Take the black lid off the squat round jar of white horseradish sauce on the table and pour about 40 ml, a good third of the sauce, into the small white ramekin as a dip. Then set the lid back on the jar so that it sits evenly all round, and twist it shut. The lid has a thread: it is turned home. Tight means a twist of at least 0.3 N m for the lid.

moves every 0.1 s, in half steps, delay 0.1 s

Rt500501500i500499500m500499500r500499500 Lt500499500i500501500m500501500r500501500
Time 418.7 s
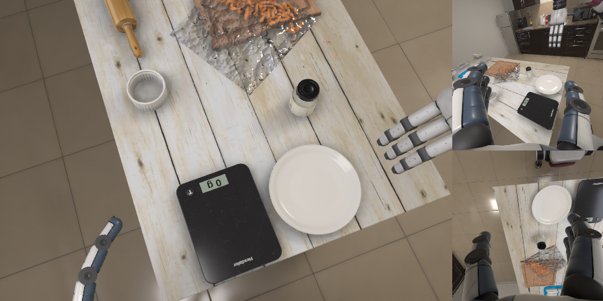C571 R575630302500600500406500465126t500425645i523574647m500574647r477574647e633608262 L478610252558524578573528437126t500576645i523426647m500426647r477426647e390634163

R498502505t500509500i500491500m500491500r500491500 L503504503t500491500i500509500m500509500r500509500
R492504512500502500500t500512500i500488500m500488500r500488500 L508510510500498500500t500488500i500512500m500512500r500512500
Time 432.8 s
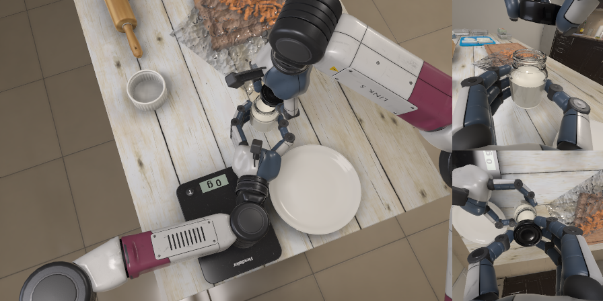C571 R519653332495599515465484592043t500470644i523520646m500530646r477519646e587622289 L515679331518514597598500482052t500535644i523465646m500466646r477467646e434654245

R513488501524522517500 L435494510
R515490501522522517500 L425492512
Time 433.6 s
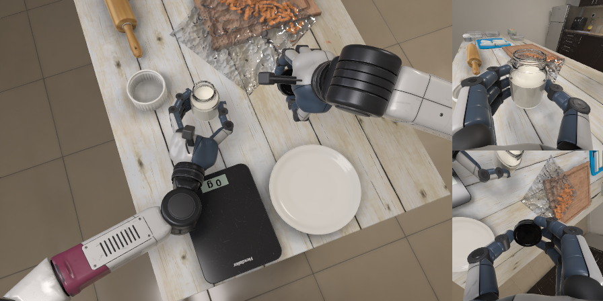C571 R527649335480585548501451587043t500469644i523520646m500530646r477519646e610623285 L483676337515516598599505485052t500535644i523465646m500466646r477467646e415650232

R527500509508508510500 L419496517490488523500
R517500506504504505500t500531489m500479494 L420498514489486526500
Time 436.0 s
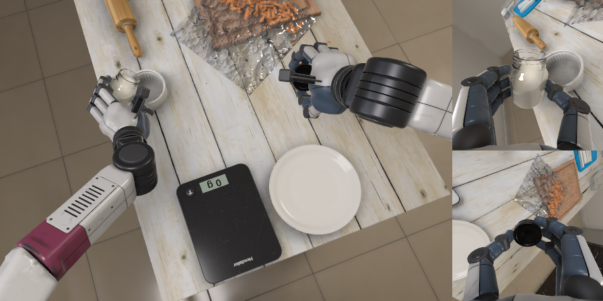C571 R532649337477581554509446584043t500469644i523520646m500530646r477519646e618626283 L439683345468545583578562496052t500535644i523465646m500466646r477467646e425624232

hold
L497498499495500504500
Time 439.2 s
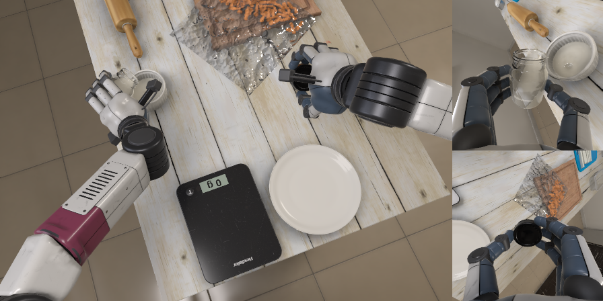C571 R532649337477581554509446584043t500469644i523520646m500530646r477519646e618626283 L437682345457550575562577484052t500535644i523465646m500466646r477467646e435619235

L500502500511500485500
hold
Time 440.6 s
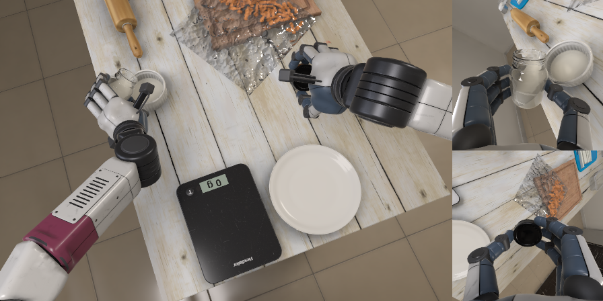C571 R532649337477581554509446584043t500469644i523520646m500530646r477519646e618626283 L437682345462549579570571490052t500535644i523465646m500466646r477467646e430621233

L502498499516500481500
L509490496518502476500
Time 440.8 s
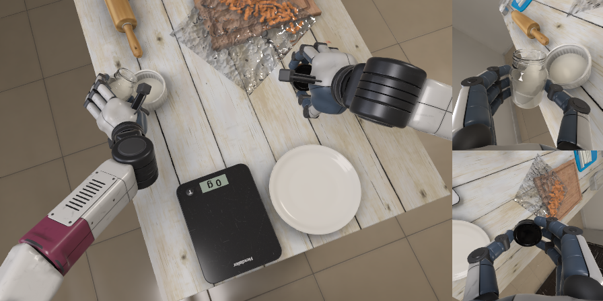C571 R532649337477581554509446584043t500469644i523520646m500530646r477519646e618626283 L437682345465548581574567493052t500535644i523465646m500466646r477467646e428622233

L520482496520506473500
L532478494521508472500
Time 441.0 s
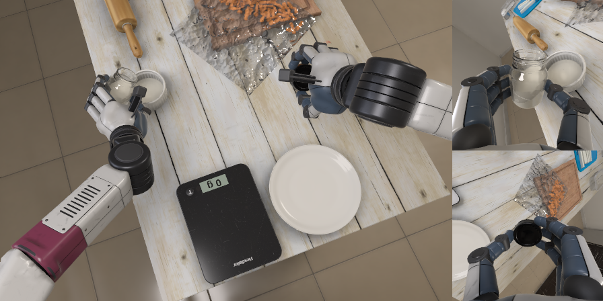C571 R532649337477581554509446584043t500469644i523520646m500530646r477519646e618626283 L439681345470545584580560496052t500535644i523465646m500466646r477467646e425624231

L541482490521510472500
L549486489521512470500
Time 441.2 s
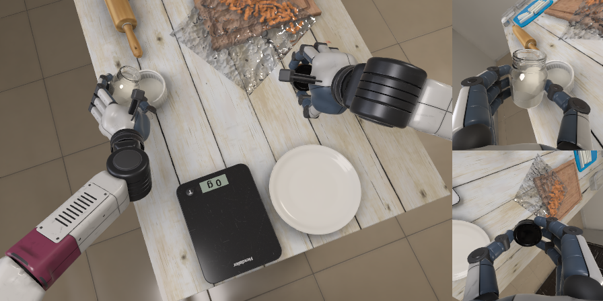C571 R532649337477581554509446584043t500469644i523520646m500530646r477519646e618626283 L443679345477540589586552498052t500535644i523465646m500466646r477467646e421625229

L555488487519512471500
L560492488519512471500
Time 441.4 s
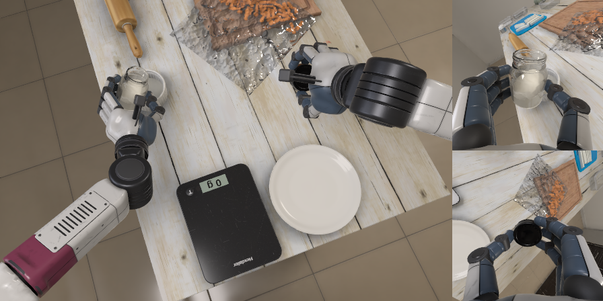C571 R532649337477581554509446584043t500469644i523520646m500530646r477519646e618626283 L447677344483537591589545498052t500535644i523465646m500466646r477467646e417628227

L566494487516514470500
L571498485516514470500e479554502
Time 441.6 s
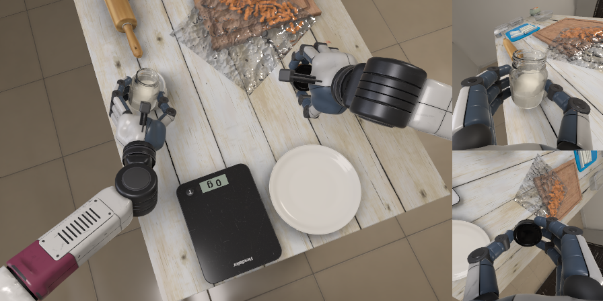C571 R532649337477581554509446584043t500469644i523520646m500530646r477519646e618626283 L455676342493531595595532496052t500535644i523465646m500466646r477467646e415632227

R499500498 L576498485516514470500e485558506
R492500495497498497500 L584502484514514471500e496556512
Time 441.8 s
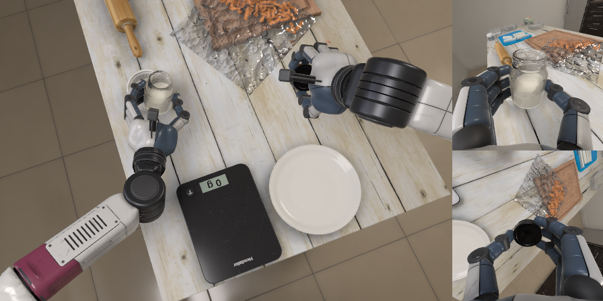C571 R532649337477581554509446584043t500469644i523520646m500530646r477519646e618626283 L461676341499527596597525494052t500535644i523465646m500466646r477467646e413637227

R481502490494494496500 L592500483511514472500e507550519
R471506486489486494500 L593502481510514477500e514546525
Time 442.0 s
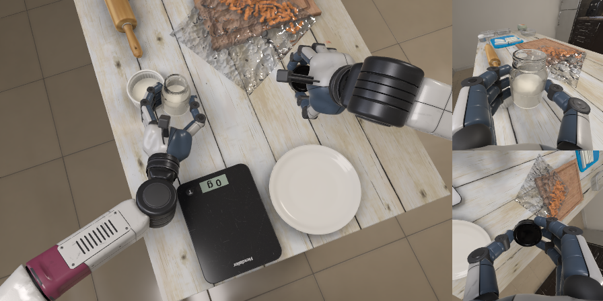C571 R531649336477582552507448585043t500469644i523520646m500530646r477519646e618625283 L473676339508521597599512489052t500535644i523465646m500466646r477467646e412643228

R466510485486480491500 L592506483507512480500e522540528
R472510487481476490500 L594506483506508487500
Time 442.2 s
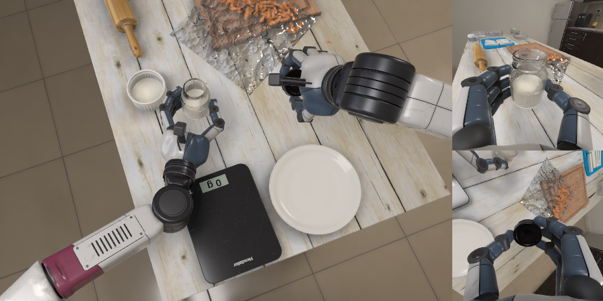C571 R527650335476585547501451587043t500469644i523520646m500530646r477519646e615625284 L483676337515516598599504485052t500535644i523465646m500466646r477467646e414648231

R479510489481474490500 L596502482504504494500
R484512493480474493500 L598504481
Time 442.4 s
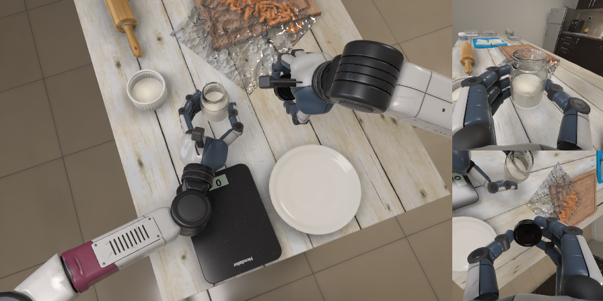C571 R525651334476588541493456590043t500469644i523520646m500530646r477519646e611624286 L490677336517515597598501483052t500535644i523465646m500466646r477467646e417651234

R486516497480474493500 L592506483
R489518498480472493500 L584508484
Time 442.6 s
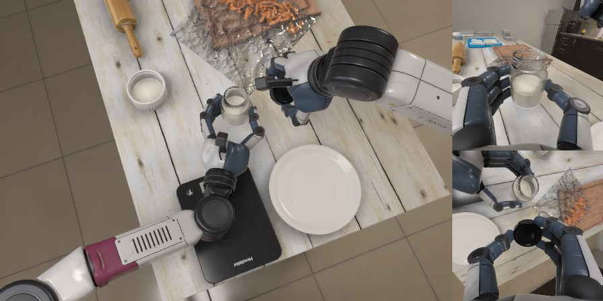C571 R523653332475592530481465592043t500469644i523520646m500530646r477519646e608625287 L503677334518514597598500482052t500535644i523465646m500466646r477467646e423652239

R492518497481472495500 L571506485
R496522500481474496500 L551502489
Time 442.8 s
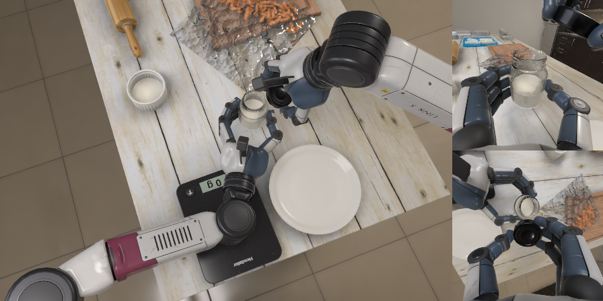C571 R522655332475594523473471592043t500469644i523520646m500530646r477519646e605626288 L510678332518514597598500482052t500535644i523465646m500466646r477467646e429652243

R496526501483478496500 L530502495
R496526501489484498500 L514500497
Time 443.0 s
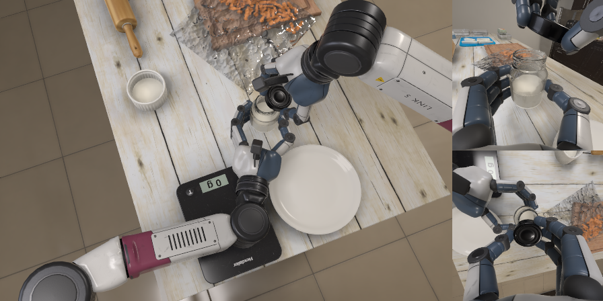C571 R521658332475596511461479590043t500469644i523520646m500530646r477519646e603628289 L517679331518514597598500482052t500535644i523465646m500466646r477467646e434653245

R500522500495492498500
R502518499
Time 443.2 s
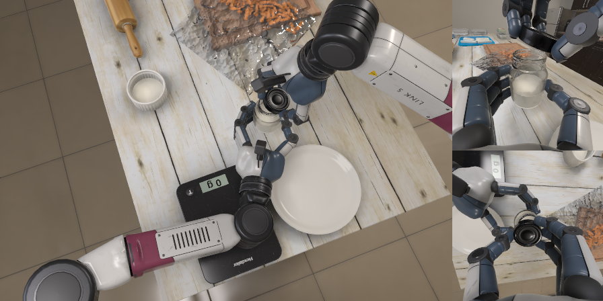C571 R521661332475597506456483588043t500469644i523520646m500530646r477519646e601629290 L518679331518514597598500482052t500535644i523465646m500466646r477467646e435653246

R499516498500500500500
R492510501 L498500501
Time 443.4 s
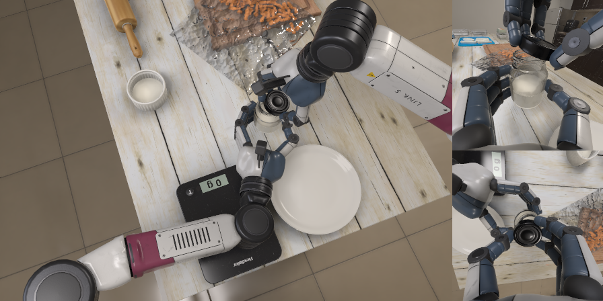C571 R521662332475597506456483588043t500469644i523520646m500530646r477519646e601630291 L518679331518514597598500482052t500535644i523465646m500466646r477467646e435653246

R486504503
R484502502500500496500
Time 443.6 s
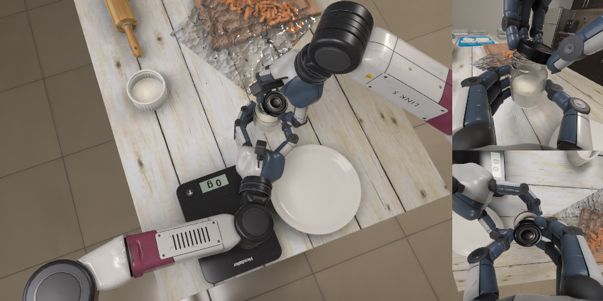C571 R520663332475597506456483588043t500469644i523520646m500530646r477519646e601631291 L518679331518514597598500482052t500535644i523465646m500466646r477467646e435653246

R484502502498500490500
R488502502497500482500
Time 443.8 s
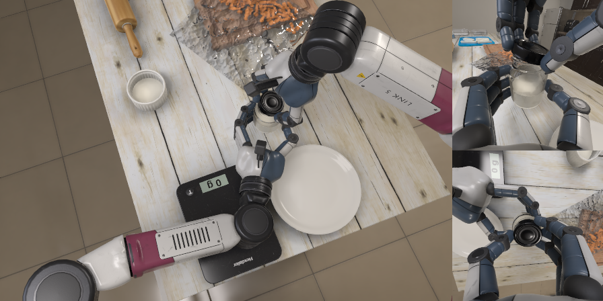C571 R519664332477597506456484588043t500469644i523520646m500530646r477519646e599630291 L518679331518514597598500482052t500535644i523465646m500466646r477467646e435653246

R490502502497500475500
R493502498495500472500
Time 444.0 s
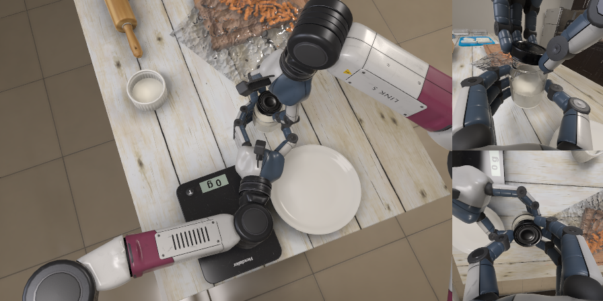C571 R518664332485599504455489589043t500469644i523519646m500530646r477519646e594629291 L517679331518514597598500482052t500535644i523465646m500466646r477467646e435653246

R495502498496500474500
R499502498498500484500
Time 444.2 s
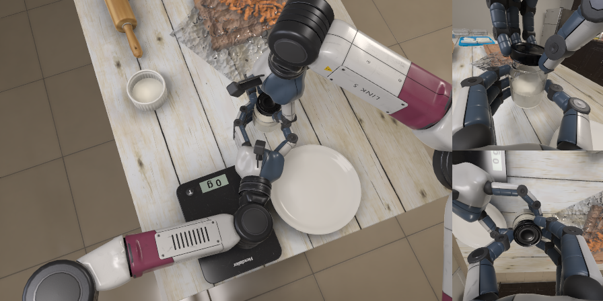C571 R518664332495600502454495589043t500469644i523519646m500530646r477519646e588627291 L517679331518514597598500482052t500535644i523465646m500466646r477467646e435653246

R504502499499500492500
R504502500
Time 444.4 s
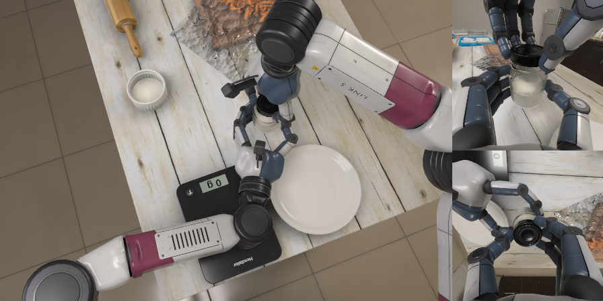C571 R518665332500600502454498589043t500469644i523519646m500530646r477519646e583627291 L517679331518514597598500482052t500535644i523465646m500466646r477467646e435653246

hold
hold
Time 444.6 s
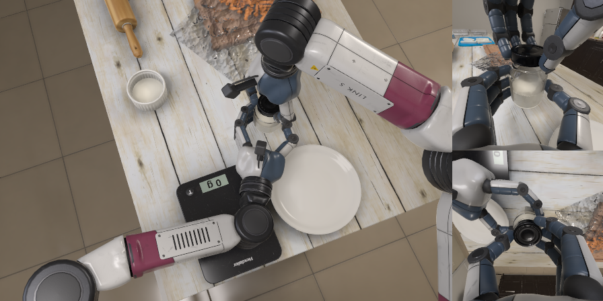C571 R518665332501600502454499589043t500469644i523519646m500530646r477519646e583626291 L518679331518514597598500482052t500535644i523465646m500466646r477467646e435653246

hold
R502504499
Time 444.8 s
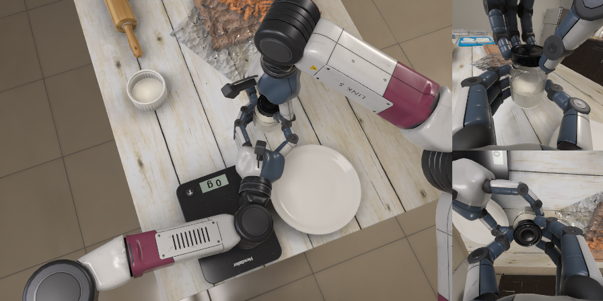C571 R518665332501600502454499589043t500469644i523519646m500530646r477519646e583627291 L518679331518514597598500482052t500535644i523465646m500466646r477467646e435653246

R501506497500502500500
R500506500500506500500
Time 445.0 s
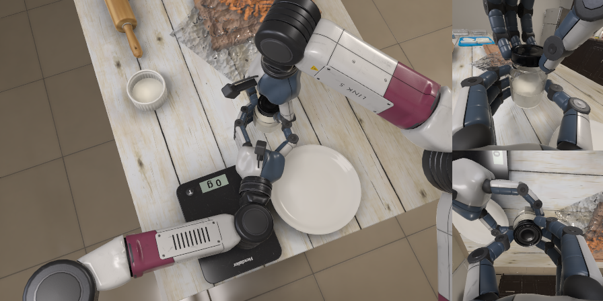C571 R518665332501600502454499589043t500469644i523519646m500530646r477519646e583627291 L518679331518514597598500482052t500535644i523465646m500466646r477467646e435653246

R500506500500514500500
R499504498500532500500
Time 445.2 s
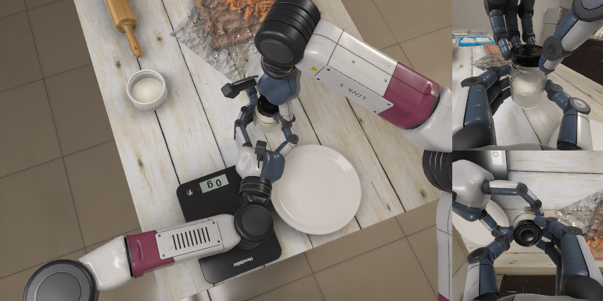C571 R518665332501600502456499590043t500469644i523519646m500530646r477519646e583627291 L518679331518514597598500482052t500535644i523465646m500466646r477467646e435653246

R499504498500552500500
R499504498502576499500
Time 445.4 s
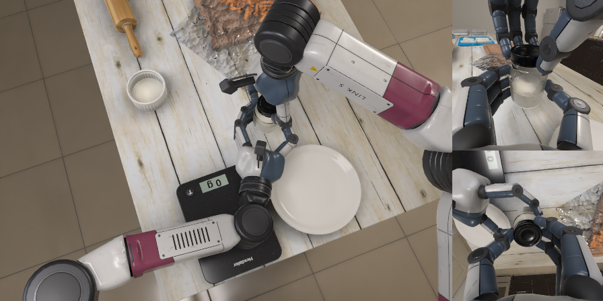C571 R518665332501600502470499595043t500469644i523519646m500530646r477519646e583626291 L518679331518514597598500482052t500535644i523465646m500466646r477467646e435653246

R499506498503596501500
R497504499503604501500
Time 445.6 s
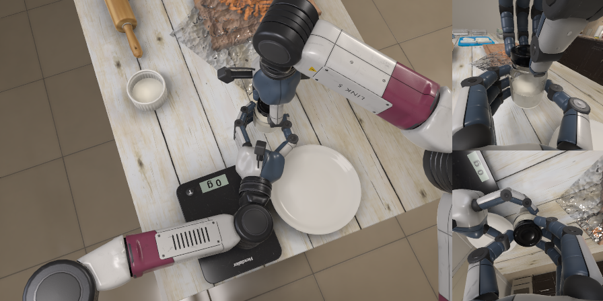C571 R518665332502600502500498600043t500469644i523519646m500530646r477519646e583626290 L518679331518514597598500482052t500535644i523465646m500466646r477467646e435653246

R497504499501606502500
R497504499501606502500
